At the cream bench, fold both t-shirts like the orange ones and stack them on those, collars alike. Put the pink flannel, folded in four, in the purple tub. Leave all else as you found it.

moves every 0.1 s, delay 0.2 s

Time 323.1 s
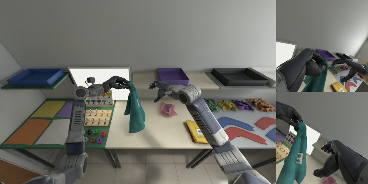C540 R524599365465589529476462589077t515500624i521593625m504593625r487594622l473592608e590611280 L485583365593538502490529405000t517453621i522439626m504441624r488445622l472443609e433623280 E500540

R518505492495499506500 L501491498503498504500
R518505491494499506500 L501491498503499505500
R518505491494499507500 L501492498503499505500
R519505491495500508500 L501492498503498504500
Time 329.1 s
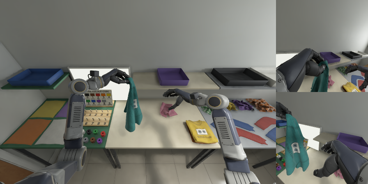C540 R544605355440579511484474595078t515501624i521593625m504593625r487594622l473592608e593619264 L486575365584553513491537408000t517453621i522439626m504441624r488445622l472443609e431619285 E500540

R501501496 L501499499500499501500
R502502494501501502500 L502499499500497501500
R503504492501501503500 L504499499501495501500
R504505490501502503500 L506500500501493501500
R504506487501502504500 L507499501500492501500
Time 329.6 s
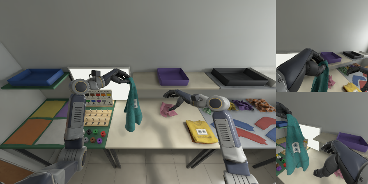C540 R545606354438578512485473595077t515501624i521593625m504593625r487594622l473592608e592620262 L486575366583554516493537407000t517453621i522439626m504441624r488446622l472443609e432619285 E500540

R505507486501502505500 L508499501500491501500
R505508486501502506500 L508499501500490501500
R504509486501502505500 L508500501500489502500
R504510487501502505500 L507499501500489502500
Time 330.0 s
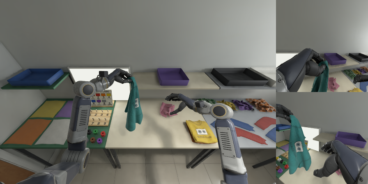C540 R547609349434573515490471595077t515501624i521593625m504593625r487594622l473592608e587625255 L489575367579555526504538407000t517453621i522439626m504441624r488446622l472443609e434620285 E500540

R504510488502502505500 L507499501500490501500
R503510488502501505500 L507499501500490501500
R502509489501501505500 L507499501500490502500
R502510490501501505500 L507499501500490502500
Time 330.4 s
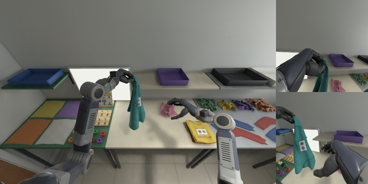C540 R548613344429567519495468595078t515501624i521593625m504593625r487594622l473592608e578631247 L493575369573557538518537409000t517453621i522439626m504441624r488446622l472443609e438621285 E500540

R502510491501501505500 L506499501499490502500
R501510491501502505500 L506499501499490502500
R500510492502502505500 L506499501499490502500e507495507
R500511492502501505500 L506499501499490502500
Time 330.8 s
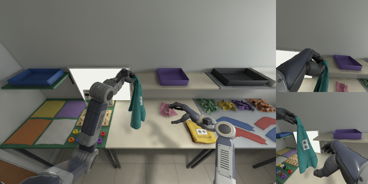C540 R549617341424561522500466594078t515501624i521593625m504593625r487594622l473592608e569634242 L495575370565559548531537412000t517453621i522439626m504441624r488446622l472443609e442620286 E500540

R499511492502500505500 L505499501499490502500
R499511493502501505500 L506499501499490502500
R500511493501501506500 L506499501499490503500
R500511493501501505500 L506499501499490503500
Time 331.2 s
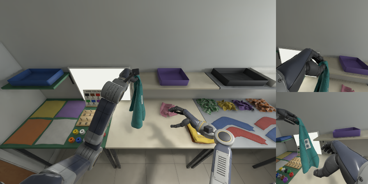C540 R549622338420554525504463593077t515501624i521593625m504593625r487594622l473592608e559635238 L498575372555562556543537417000t517453621i522439626m504441624r488446622l472443609e446618289 E500540

R499511493502501505500t500502500i500499500r500499500l499502499 L505499501499490502500
R498512493502500505500t500501500m500499500 L505498500499490502500
R498512494502500505500t500501500 L505498500499490502500i498518493
R498512495502501505500 L505499501498490502500
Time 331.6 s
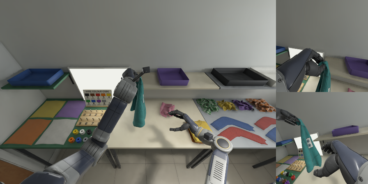C540 R549627336416546528509462592077t515501624i521593625m504593625r487593622l473591608e550636236 L500575373544565563553537424000t517453621i522439626m504441624r488446622l472443609e452615292 E500540

R498512495502501505500t500501500r500499500l499503499 L505499501498491502500
R497513495502500505500i500499500m500499500 L504499501498491502500
R497512496502500505500t500501500r500499500l499502499 L504499501498490502500
R497511497502500505500i500499500m500499500 L504499501498491502500
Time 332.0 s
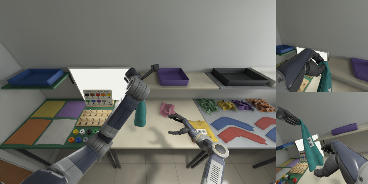C540 R548632334413539530513460591075t515502624i521592625m504592625r487592622l473591609e544635235 L502575374532568566563537432000t516453621i521439626m504441624r488446622l472443609e458611295 E500540

R498509497502500504500 L503499501498493502500
R498507498 L501499500499495502500
R497505498501500501500 L500498499500496501500
hold
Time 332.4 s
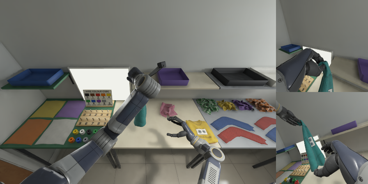C540 R547637333410532531516458589074t515502624i521591625m504591625r488592622l473589609e542635235 L503575375521571567570537439000t516453621i521439626m504441624r488446622l472443609e463607298 E500540

R499500499500500501500
hold
hold
hold
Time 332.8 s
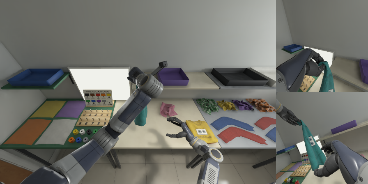C540 R547638333410531531516458589074t515502624i521591625m504591625r488592622l473589609e541635235 L503575375519571568571538441000t516453621i521439626m504441624r488446622l472443609e464606298 E500540

hold
hold
hold
hold
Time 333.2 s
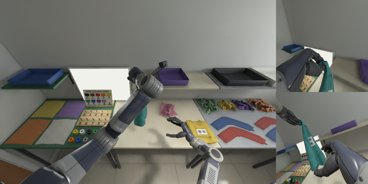C540 R547638333410531531516458589074t515502624i521591625m504591625r488592622l473589609e541635235 L503575375519571568571538441000t516453621i521439626m504441624r488446622l472443609e464606298 E500540

hold
hold
hold
hold
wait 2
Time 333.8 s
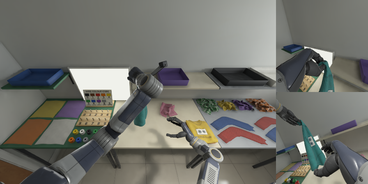C540 R547638333410531531516458589074t515502624i521591625m504591625r488592622l473589609e541635235 L503575375519571568571538441000t516453621i521439626m504441624r488446622l472443609e464606298 E500540

hold
hold
hold
hold
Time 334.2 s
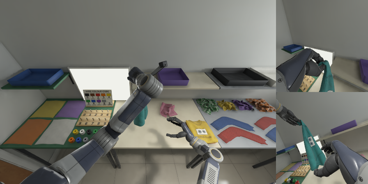C540 R547638333410531531516458589074t515502624i521591625m504591625r488592622l473589609e541635235 L503575375519571568571538441000t516453621i521439626m504441624r488446622l472443609e464606298 E500540

hold
hold
hold
hold
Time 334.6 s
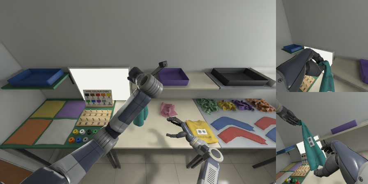C540 R547638333410531531516458589074t515502624i521591625m504591625r488592622l473589609e541635235 L503575375519571568571538441000t516453621i521439626m504441624r488446622l472443609e464606298 E500540

hold
hold
hold
R500500497 L501499498500502500500
R501500496 L502500498500504499500
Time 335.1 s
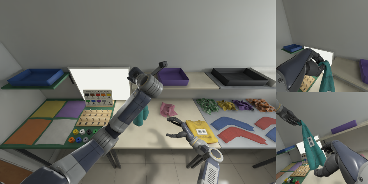C540 R547638333410531531516458589074t515502624i521591625m504591625r488592622l473589609e541635235 L503575375519571568571538441000t516453621i521439626m504441624r488446622l472443609e464606298 E500540

R502500495 L502500498501506499500
R503500494 L503499497502508499500
R504500493 L505499496502510498500
R504500492 L507499496502512498500
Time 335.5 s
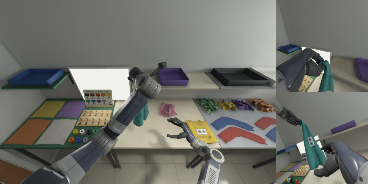C540 R548638332410531531516458589074t515502624i521591625m504591625r488592622l473589609e541635235 L505575375525570567567538436000t516453621i521439626m504441624r488446622l472443609e463607298 E500540

R504501491 L507500497502513498500
R505501491500501500500 L508499497502512497500
R505501492 L508499496501512497500
R505501492e496500504 L508499496501513498500
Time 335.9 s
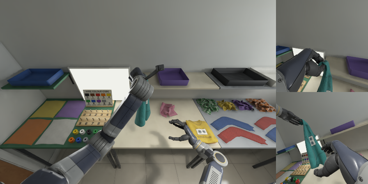C540 R550639329410531531517458589074t515502624i521591625m504591625r488592622l473589609e540635235 L509575374538567563556538426000t516453621i521439626m504441624r488446622l472443609e460610296 E500540

R505501492 L509500496502513498500
R505500492 L510500497502512497500e490504498
R505500491500501500500 L510499497501512497500
R505501491 L510499496501513498500
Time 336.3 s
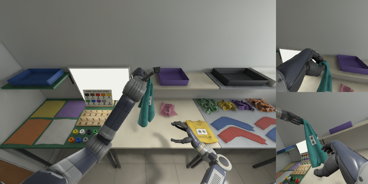C540 R552639326410531532517458589074t515502624i521591625m504591625r488592622l473589609e538634236 L514575373552565556542538417000t516453621i521439626m504441624r488446622l472443609e457613294 E500540

R505501492 L510499496501513497500
R505501492 L511500497501512497500
R505501492500501499500 L511500497501512497500
R505501492 L512500497501513497500
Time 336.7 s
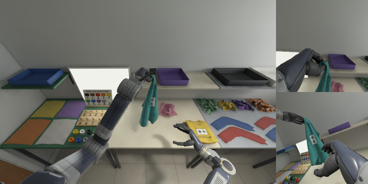C540 R555640322411531533518458589074t515502624i521591625m504591625r488592622l473589609e536634237 L519575371564562546527537411000t516453621i521439626m504441624r488446622l472443609e453614293 E500540

R505501492500501500500 L512499497501513497500
R505501492 L512499497500512497500
R504501492 L513499497500512497500
R505501492500501500500 L513499497499512497500
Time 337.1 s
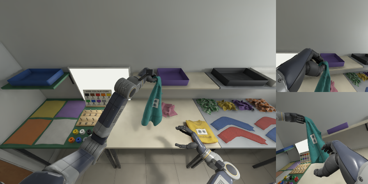C540 R557640319411531534520458589074t515502624i521591625m504591625r488592622l473589609e536634237 L525575370574558533511538408000t516453621i521439626m504441624r488446622l472443609e451614293 E500540

R505501492 L514499496499513497500
R505501492501501500500e502500497 L515500496499513497500
R505502492501501500500 L516500497498512498500
R505502492500501500500 L516499497498512498500
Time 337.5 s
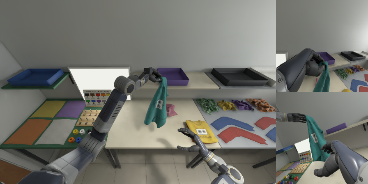C540 R560641316412531536521458588074t515502624i521591625m504591625r488592622l473589609e535634238 L532575369581555517495536407000t516453621i521439626m504441624r488446622l472443609e450613295 E500540

R505501493 L517499496498512497500
R505501493500501500500 L516500496497512497500
R504501493 L515500497498511498500
R503501494500501500500 L512499497498509498500
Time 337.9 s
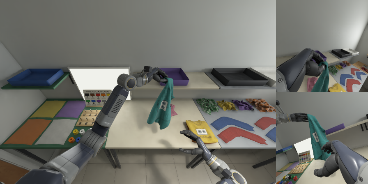C540 R562642314412531537522458588074t515502624i521591625m504591625r488592622l473589609e535634237 L540575367585553500479533408000t516453621i521439626m504441624r488446622l472443609e450609298 E500540

R502501495 L509498497498507498500
R501500496 L506498497499505499500
L503499498
hold
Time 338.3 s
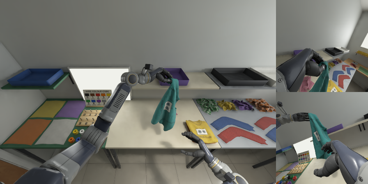C540 R564643312413531538524458588074t515502624i521591625m504591625r488592622l473589609e535634238 L545575366585550487468531410000t516453621i521439626m504441624r488446622l472443609e452606300 E500540

hold
hold
hold
hold
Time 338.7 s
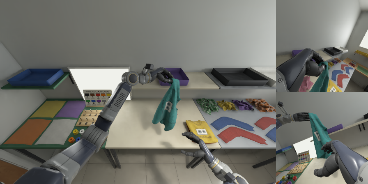C540 R564643312413531538523458588074t515502624i521591625m504591625r488592622l473589609e535634238 L546575366585550486467531411000t516453621i521439626m504441624r488446622l472443609e453605301 E500540

hold
hold
hold
hold
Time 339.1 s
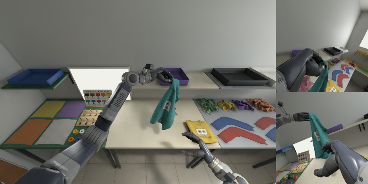C540 R564643312413531538523458588074t515502624i521591625m504591625r488592622l473589609e535634238 L546575366585550486468531411000t516453621i521439626m504441624r488446622l472443609e453605301 E500540

hold
hold
hold
hold
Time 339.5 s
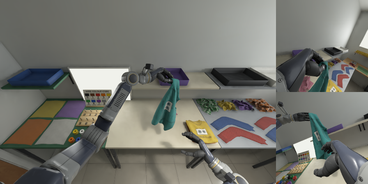C540 R564643312413531538523458588074t515502624i521591625m504591625r488592622l473589609e535634238 L546575366585550486468531411000t516453621i521439626m504441624r488446622l472443609e453605301 E500540

L499499498
hold
hold
hold
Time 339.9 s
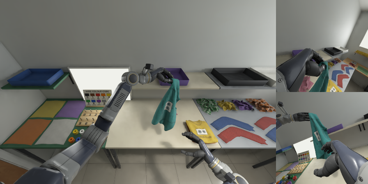C540 R564643312413531538523458588074t515502624i521591625m504591625r488592622l473589609e535634238 L546575366585550486468531411000t516453621i521439626m504441624r488446622l472443609e453605301 E500540

hold
hold
hold
hold
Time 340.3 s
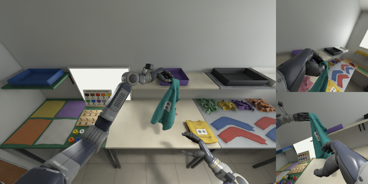C540 R564643312413531538523458588074t515502624i521591625m504591625r488592622l473589609e535634238 L546575366585550486468531411000t516453621i521439626m504441624r488446622l472443609e453605301 E500540

hold
hold
hold
hold
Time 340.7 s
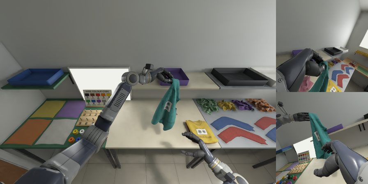C540 R564643312413531538523458588074t515502624i521591625m504591625r488592622l473589609e535634238 L546575366585550486468531411000t516453621i521439626m504441624r488446622l472443609e453605301 E500540

hold
hold
hold
hold
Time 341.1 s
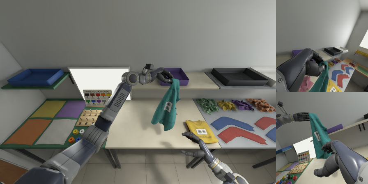C540 R564643312413531538523458588074t515502624i521591625m504591625r488592622l473589609e535634238 L546575366585550486468531411000t516453621i521439626m504441624r488446622l472443609e453605301 E500540

hold
hold
hold
hold
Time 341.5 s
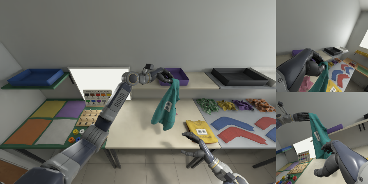C540 R564643312413531538523458588074t515502624i521591625m504591625r488592622l473589609e535634238 L546575366585550486468531411000t516453621i521439626m504441624r488446622l472443609e453605301 E500540

hold
hold
hold
hold
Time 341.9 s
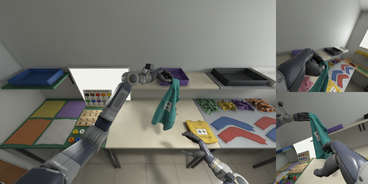C540 R564643312413531538523458588074t515502624i521591625m504591625r488592622l473589609e535634238 L546575366585550486468531411000t516453621i521439626m504441624r488446622l472443609e453605301 E500540

hold
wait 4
R501500499t500501500i500499500m500499500r500499500 L498500498500502500500
R503501499499499500500r500498500l499503499 L496501497500503500500
R505501499498498501500t500506500i500497500m500498500 L494501496500505501500
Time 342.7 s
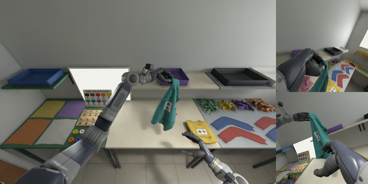C540 R564643312413531538523458588074t515502624i521591625m504591625r488592622l473589609e535634238 L546575366585550486468531411000t516453621i521439626m504441624r488446622l472443609e453605301 E500540

R507501500497497502500t500501500i500499500m501500500r500498500l500502499 L493501494500507502500
R508502501497496502500t500505500i500497500m500498500 L491501493500508502500e493495504
R509502501497495502500t500501500i500499500m500499500l500501500 L491502493500509501500e493495504
R509503502497495502500t501500500m500498500r500499500 L490502493501510501500
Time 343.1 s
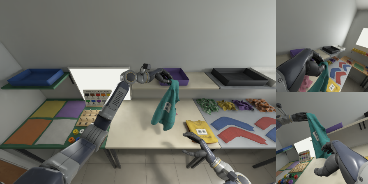C540 R566643312411530535522461589069t515506624i521589625m504590625r488590622l473590609e539635238 L544576364583552480461530413000t516453621i521439626m504441624r488446622l472443609e452604301 E500540

R509503502497496502500t500499500m500499500r500498500l499501500 L490502492501511502500
R509503502497496502500i500499500m500498500 L491502492500510503500
R508503503497496502500t500501500m499500500 L491503493500510502500
R508503503497496502500t500505500i500497500m500499500l500499500 L491503493501510502500
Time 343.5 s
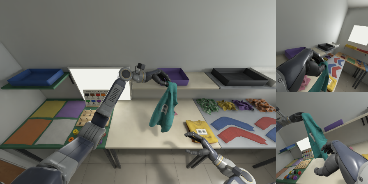C540 R570645313408529527516466592067t515507624i521588625m504588625r488588622l473590609e548636238 L540577361578554469447530420000t516453621i521439626m504441624r488446622l472443609e450602303 E500540

R507503503497496502500t500501500i500499500r500499500l500499500 L491502493501510502500t502482491
R507503503497497502500t500505500i500497500m500498500 L492502493501510502500
R506503503497497502500t500499500i500499500m500498500r500499500 L492502493501510502500
R506503503497497502500r500499500l500499500 L492502493502510502500
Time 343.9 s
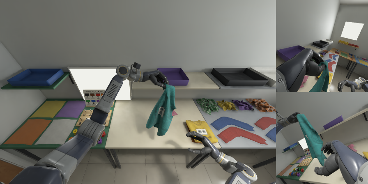C540 R574647314406527520511471595062t515509624i521586625m504587625r488587622l473588609e557636239 L536579358571557458435528429000t516453621i521439626m504441624r488446622l472443609e449600305 E500540

R505503504498497502500t500498500m500499500r500499500 L493502493502510502500
R505503504498498502500m500499500 L493502493502510502500
R505504505498498501500t500501500i500499500r500499500 L493502493502510502500
R504504506498498501500m500499500 L493502493502510502500
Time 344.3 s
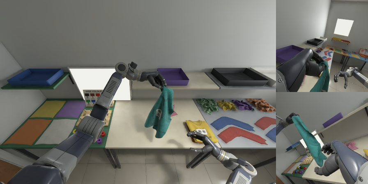C540 R577648316404524514508475596061t515509624i521585625m504586625r488586622l473587609e564635240 L533580355562560449424528441000t516453621i521439626m504441624r488446622l472443609e450596307 E500540

R504504506498498502500r500499500l500499500 L493502493502510502500
R505503507498498502500m500499500 L493502493502510501500
R504503508498498502500t500501500r500499500 L494502492502510501500
R504504508498498502500m500499500 L494501492502510502500
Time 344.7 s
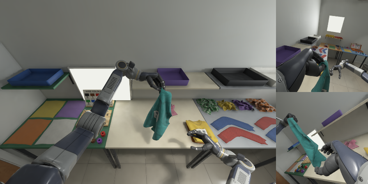C540 R579650318403522510505478597060t515509624i521584625m504585625r488585622l473587609e569634242 L530582353552563442416527453000t516453621i521439626m504441624r488446622l472443609e451592309 E500540

R504504508498498502500t500501500i500499500r500499500 L494502493503509502500
R503504509498498502500 L494502493503509501500
R502504510498499502500 L493502493503510501500
R502504510498499502500 L494501493503510501500
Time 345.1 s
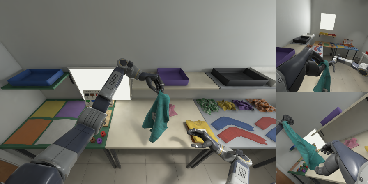C540 R582652322402519506503482598059t515510624i521584625m504584625r488584622l473586609e576632245 L527583350542566438409526467000t516453621i521439626m504441624r488446622l472443609e452587311 E500540

R503504510498499502500m500499500l500499500 L495501493503510501500
R502504509499499501500 L495501493503509501500
R501503508499499501500 L495501494502507500500
R500502505 L496501495502505500500
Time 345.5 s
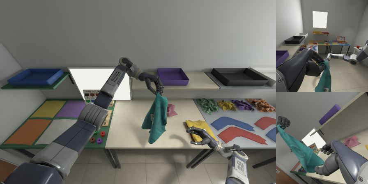C540 R583654327401515503501485599058t515510624i521583625m504584625r488584622l473586609e582629250 L525584348531570435405526482000t516453621i521439626m504442624r488446622l472443609e455582312 E500540

R500501503 L497500496502504500500
R499500501500500500500
L499499497
hold
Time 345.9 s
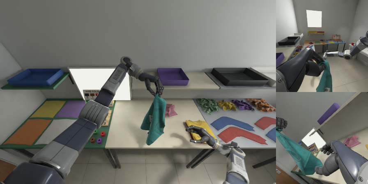C540 R584656330401514502500486599058t515510624i521583625m504583625r488584622l473585609e584627253 L523585346525572435404526491000t516453621i521439626m504442624r488446622l472443609e456580312 E500540

hold
hold
hold
L498499498
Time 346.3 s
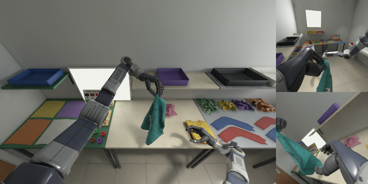C540 R584656330401514502500486599058t515510624i521583625m504583625r488584622l473585609e585627253 L523585346525572435404526492000t516453621i521439626m504442624r488446622l472443609e456580312 E500540

L497499498
hold
hold
hold
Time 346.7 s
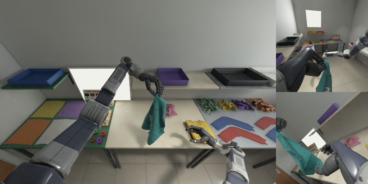C540 R584656330401514502500486599058t515510624i521583625m504583625r488584622l473585609e584627253 L523585346525572435404526492000t516453621i521439626m504442624r488446622l472443609e456580312 E500540

hold
hold
hold
hold
